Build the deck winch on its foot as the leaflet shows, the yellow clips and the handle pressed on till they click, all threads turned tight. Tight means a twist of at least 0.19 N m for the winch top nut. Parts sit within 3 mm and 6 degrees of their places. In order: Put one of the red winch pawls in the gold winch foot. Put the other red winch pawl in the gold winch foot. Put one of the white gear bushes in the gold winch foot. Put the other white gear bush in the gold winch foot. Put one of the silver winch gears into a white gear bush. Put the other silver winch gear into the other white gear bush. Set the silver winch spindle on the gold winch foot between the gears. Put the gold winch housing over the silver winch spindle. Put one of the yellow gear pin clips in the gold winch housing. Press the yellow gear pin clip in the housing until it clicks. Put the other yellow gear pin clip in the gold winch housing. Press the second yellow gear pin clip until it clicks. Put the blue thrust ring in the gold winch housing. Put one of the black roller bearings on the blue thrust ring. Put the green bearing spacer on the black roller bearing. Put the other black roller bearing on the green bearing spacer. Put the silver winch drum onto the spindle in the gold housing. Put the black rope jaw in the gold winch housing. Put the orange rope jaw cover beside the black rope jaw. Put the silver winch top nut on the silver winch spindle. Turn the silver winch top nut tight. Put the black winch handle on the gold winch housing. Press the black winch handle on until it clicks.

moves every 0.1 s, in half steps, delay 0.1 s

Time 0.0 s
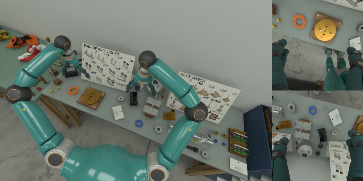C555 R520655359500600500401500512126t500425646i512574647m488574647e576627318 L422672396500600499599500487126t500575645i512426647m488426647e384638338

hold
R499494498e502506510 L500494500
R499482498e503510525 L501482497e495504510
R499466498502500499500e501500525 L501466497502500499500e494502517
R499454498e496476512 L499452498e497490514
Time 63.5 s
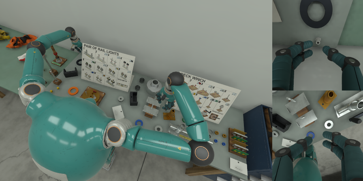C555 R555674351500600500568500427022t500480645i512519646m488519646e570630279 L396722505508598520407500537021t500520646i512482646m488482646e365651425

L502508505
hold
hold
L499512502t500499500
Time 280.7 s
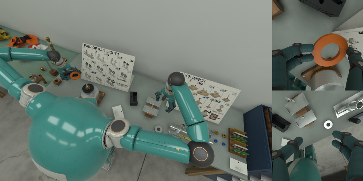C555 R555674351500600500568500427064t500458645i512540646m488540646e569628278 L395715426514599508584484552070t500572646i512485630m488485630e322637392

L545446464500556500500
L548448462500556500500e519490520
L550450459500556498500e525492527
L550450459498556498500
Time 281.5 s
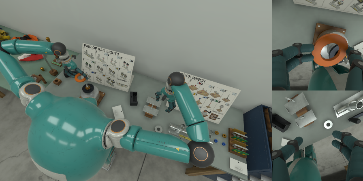C555 R555674351500600500568500427064t500458645i512540646m488540646e569628278 L416693409516599495595483474070t500572646i512485630m488485630e331636402

L555472455498552500500
L552490459498544500500
L536512472498526500500
L519530485
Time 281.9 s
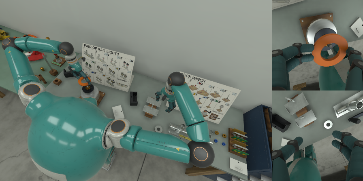C555 R556674351500600500568500427064t500458645i512540646m488540646e569628278 L427688400513598489580483442070t500572646i512485630m488485630e344637413

L505542493t500491503i500504498
L502542498500500498500e500512502
L500540502
L500532502
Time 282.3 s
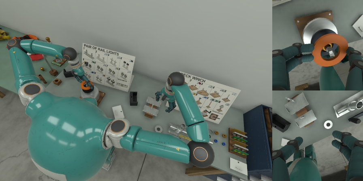C555 R555674351500600500568500427064t500458645i512540646m488540646e569628278 L428697399514598488579482441070t500572646i512485630m488485630e347640416

L500520500
hold
hold
hold
L500504498
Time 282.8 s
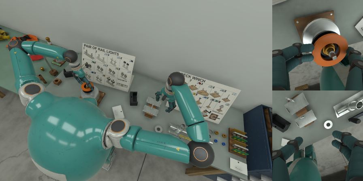C555 R555674351500600500568500427064t500458645i512540646m488540646e569628278 L428700399514598488579482441070t500572646i512485630m488485630e347642416

L500510498
L500510498
hold
L500504500
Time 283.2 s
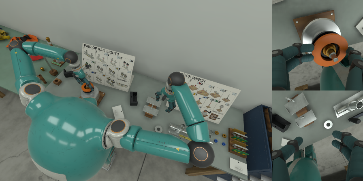C555 R555674351500600500568500427064t500458645i512540646m488540646e569628278 L428702399514598488579482441070t500572646i512485630m488485630e347643417

hold
L500502498
hold
L502502500
hold
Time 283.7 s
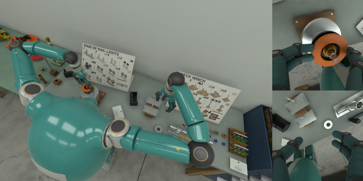C555 R555674351500600500568500427064t500458645i512540646m488540646e569628278 L428702399514598488579482441070t500572646i512485630m488485630e347643417

L500500502
L498500502
L496500499
L498500498
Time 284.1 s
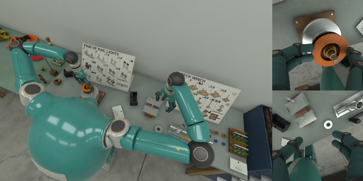C555 R555674351500600500568500427064t500458645i512540646m488540646e569628278 L428703399514598488579482441070t500572646i512485630m488485630e347644417

L500500498
L502502498
L502502500
L500504502
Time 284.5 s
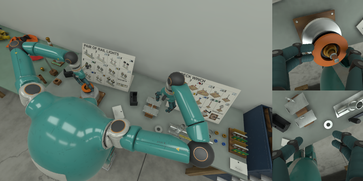C555 R555674351500600500568500427064t500458645i512540646m488540646e569628278 L428703399514598488579482441070t500572646i512485630m488485630e347644417

hold
hold
hold
L500494500i500503500m500504499
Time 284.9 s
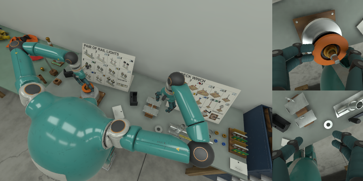C555 R555674351500600500568500427064t500458645i512540646m488540646e569628278 L428703399514598488579482441070t500572646i512486629m488485630e347644417

L500486500
hold
hold
hold
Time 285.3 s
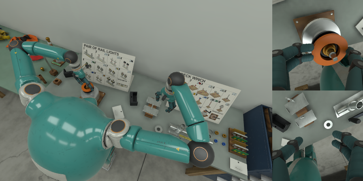C555 R555674351500600500568500427064t500458645i512540646m488540646e569628278 L428701399514598488579482441070t500572646i512485631m488485631e347643416

L502500500499500506500t500492502i500505498m500505497
L502500500496500509500
hold
L500502500
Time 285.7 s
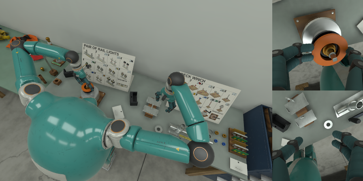C555 R555674351500600500568500427064t500458645i512540646m488540646e569628278 L428701399510599487579484441070t500572646i512485631m488485630e349643418

L500504500
L500504500
L500502500
L498502500
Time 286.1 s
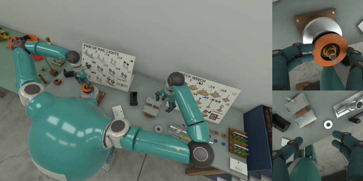C555 R555674351500600500568500427064t500458645i512540646m488540646e569628278 L428702399510599487579484441070t500572646i512485631m488485630e350644418

L498500498
L503500496
L504500499
L506500503
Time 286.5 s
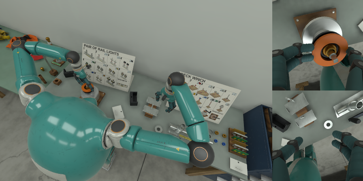C555 R555674351500600500568500427064t500458645i512540646m488540646e569628278 L428702399510599487579484441070t500572646i512485631m488485630e350644418

L501500506
L497500506
L494500501
L494500497
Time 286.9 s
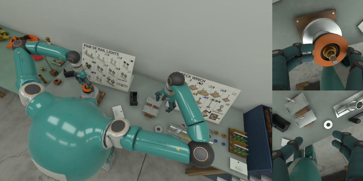C555 R556674351500600500568500427064t500458645i512540646m488540646e569628278 L429702399510599487579484441070t500572646i512485631m488485630e350644418

L499500494
L503500494
L506500499
L506500503
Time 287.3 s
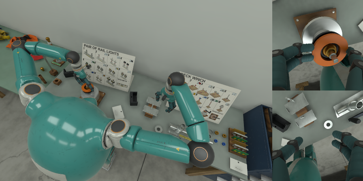C555 R555674351500600500568500427064t500458645i512540646m488540646e569628278 L428702399510599487580484441070t500572646i512485631m488485630e350644418

L501500506
L495500505
L494500501
L496500497
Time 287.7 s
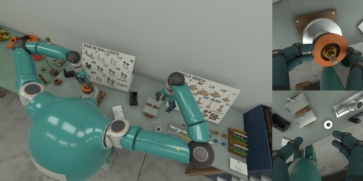C555 R556674351500600500568500427064t500458645i512540646m488540646e569628278 L429702399510599487579484441070t500572646i512485631m488485630e350644418

L501502496
L502504498
hold
hold
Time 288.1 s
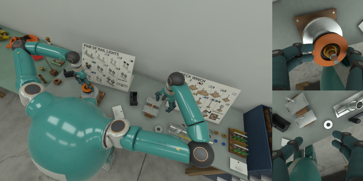C555 R555674351500600500568500427064t500458645i512540646m488540646e569628278 L428703399510599487579484441070t500572646i512485631m488485630e350644418

hold
Lt500504499i500501500m500501500
Li500501500m500501500
Li500501500m500501500
Lt500503498i500499500m500499500
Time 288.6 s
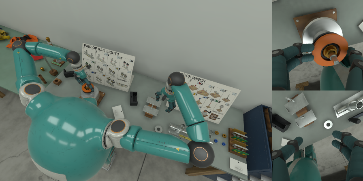C555 R555674351500600500568500427064t500458645i512540646m488540646e569628278 L428703399510599487579484441072t500575645i512486631m488486630e350644418

Lt500503499i500499500m500499500
hold
hold
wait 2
R503524493500502500500t500499500i500502500m500502500 L495500503
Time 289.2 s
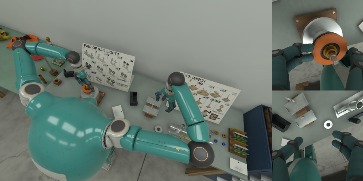C555 R555674351500600500568500427064t500458645i512540646m488540646e569628278 L428703399510599487579484441077t500579644i512485631m488485630e350644418

R507552483500506500500 L493498507
R509574475500512500500 L493498505
R511588472500518500500
R514596468500520500500
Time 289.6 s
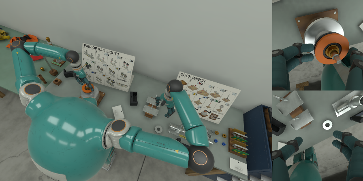C555 R557686347500600500563500423067t500458645i512541646m488541646e567627273 L427703400510599487579484441077t500579644i512485631m488485630e348644417

R514598468500520500500 L500498500
R512598468500522500500 L493478503500496500500
R512598468500522500500 L484456507502490502500
R512594468502520498500 L466442516504480503500
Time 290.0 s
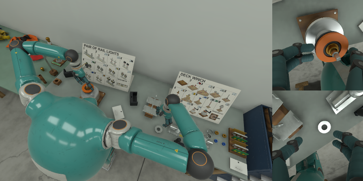C555 R560708340499600500550500413067t500457645i512542646m488541646e564626269 L426700400510599487581484443077t500579644i512485631m488485630e347643417

R511588472502518498500 L447440525505470505500
R509572475500512500500 L431446532505464507500
R507554483 L422456536505462507500
R504530491500502500500 L418462538505464507500
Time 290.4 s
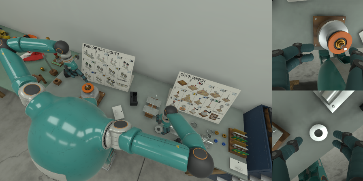C555 R562725334499600500540500409067t500457645i512542646m488541646e565627270 L414688406508599493592490462077t500579644i512485631m488485630e337636408

L418466538505464507500
L417468540504462509500
L415470541504462509500
L419472540502466509500
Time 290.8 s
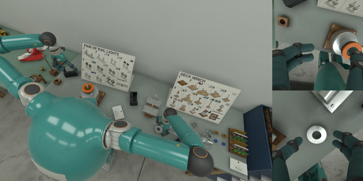C555 R562727333499600500540501408067t500457645i512542646m488541646e566627271 L396680414504600498599496489077t500579644i512485631m488485630e325631393

L424472535502474509500
L438478529501486504500
L455484522502494502500
L475492512
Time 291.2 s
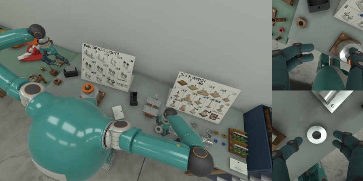C555 R562727334499600500540500408067t500457645i512542646m488541646e566627271 L381675421501600500600499505077t500579644i512485631m488485630e319628383

hold
hold
hold
hold
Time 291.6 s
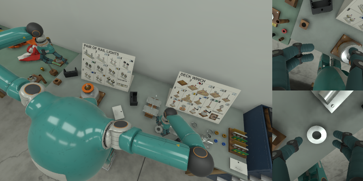C555 R562727334499600500540500408067t500457645i512542646m488541646e566627271 L379674422500600500600500505077t500579644i512485631m488485630e319628381

R496512501t500504500i500496500m500496500
R494524501t500503500i500497500m500497500
R494530501t500503500i500497500m500497500
R496530501t500503500i500498500m500498500
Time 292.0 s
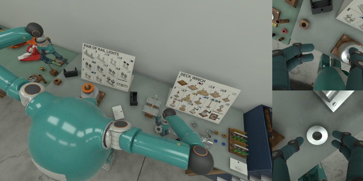C555 R561731334499600500540500408062t500460646i512539646m488539646e567628272 L379674422500600500600500505077t500579644i512485631m488485630e319628381

R496526501t500506499i500495500m500495500
R498520500t500502500i500498500m500498500
R500510500t500499500i500500501m500500501
R500504500i500501500m500501500
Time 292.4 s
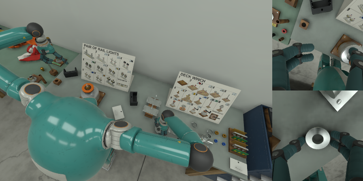C555 R561736334499600500540500408055t500464645i512536646m488536646e569631275 L379674422500600500600500505077t500579644i512485631m488485630e319628381

Rm500502500
Ri500501500
Rt500504500i500496500m500496500
Rt500505500i500495500m500495500
Rt500505500
Rt500505500i500495500m500495500
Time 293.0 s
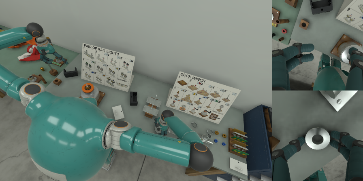C555 R561736334500600500540500408053t500464645i512535646m488535646e569631275 L379674422500600500600500505077t500579644i512485631m488485630e319628381

Rt500500501i500495500m500495500
Rt500499500
Rt500501500i500499500m500500501
Rt500506499i500498500m500499500
Rt500510498i500496499m500497499
Rm500496499
R500498500i500494499m500495499
R500484500m500494499 L500498500
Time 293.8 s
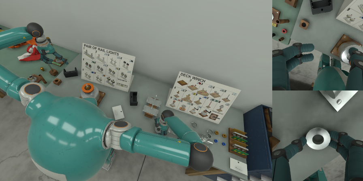C555 R561736334500600500540500408047t500468645i512533646m488531646e569631275 L379674422500600500600500505077t500579644i512485631m488485630e319628381

R500470500
R500474502
R500488500
hold
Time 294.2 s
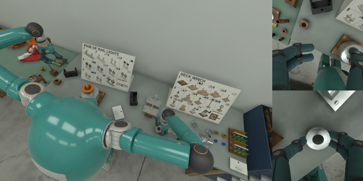C555 R561731334499600500540500408046t500468645i512532646m488531646e567629273 L379674422500600500600500505077t500579644i512485631m488485630e319628381

hold
R481486515
R460472529
R443460544
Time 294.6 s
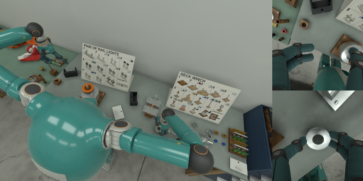C555 R560730335499600500540500408046t500468645i512532646m488531646e567629273 L379674422500600500600500505077t500579644i512485631m488485630e319628381

R433454553
R425450555500496500500
R421452552500492500500
R424456547500488500500
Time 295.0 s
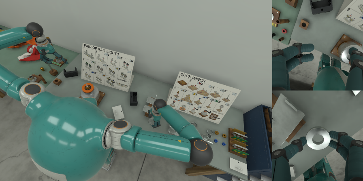C555 R546721345500600500541500409046t500468645i512532646m488531646e571633281 L379674422500600500600500505077t500579644i512485631m488485630e319628381

R431460544500484500500
R436464539500484500500e517540574
R439468533500484500500e514552576
R442472530500486502500e508552577
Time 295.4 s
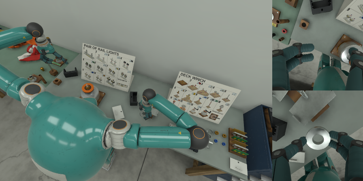C555 R531712354501600500551500414046t500468645i512532646m488531646e576640296 L379674422500600500600500505077t500579644i512485631m488485630e319628381

R435470535500486502500e501540592
R423464541502482500500
R413460543502480500500e474512627
R407460542500480500500e461498631
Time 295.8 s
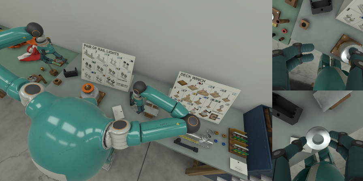C555 R516705362500600500561500420046t500468645i512532646m488531646e576650316 L379674422500600500600500505077t500579644i512485631m488485630e319628381

R405464539500478500500e450494627
R406466537500478500500e441492619
R406468537500480500500
R406470537500480500500
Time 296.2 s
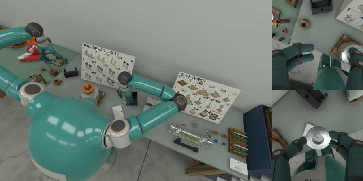C555 R497697370501600501572500431046t500468645i512532646m488531646e566649344 L379674422500600500600500505077t500579644i512485631m488485630e319628381

R403472539502480500500
R402476537502478500500
R402480537502478500500
R400482536500480502500
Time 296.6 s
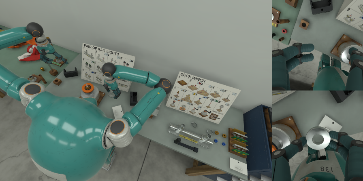C555 R476692378502600501582499443046t500468645i512532646m488531646e548646364 L379674422500600500600500505077t500579644i512485631m488485630e319628381

R400486534500480502500
R400490534502478500500
R402490535502480500500
R404492533502486500500
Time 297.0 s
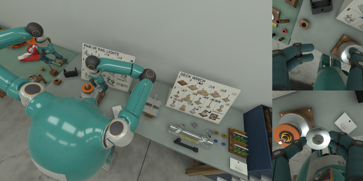C555 R454689386502600501590499457046t500468645i512532646m488531646e527643377 L379674422500600500600500505077t500579644i512485631m488485630e319628381

R416496527502492500500
R433496522
R457496514
hold
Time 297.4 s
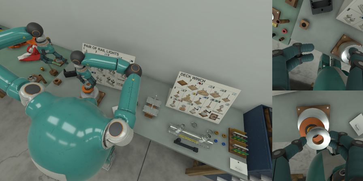C555 R436688392502600502593499463046t500468645i512532646m488531646e509641382 L379674422500600500600500505077t500579644i512485631m488485630e319628381

R498500502
hold
hold
R499498504498452502500
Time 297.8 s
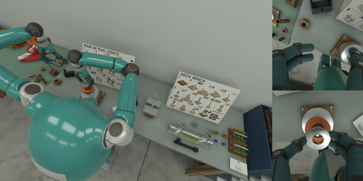C555 R434688393502600502593499463046t500468645i512532646m488531646e507641382 L379674422500600500600500505077t500579644i512485631m488485630e319628381

R501500506495404503500
R501500504498386502500e504496499
R500500502500386500500e502484498
R500498500502386498500
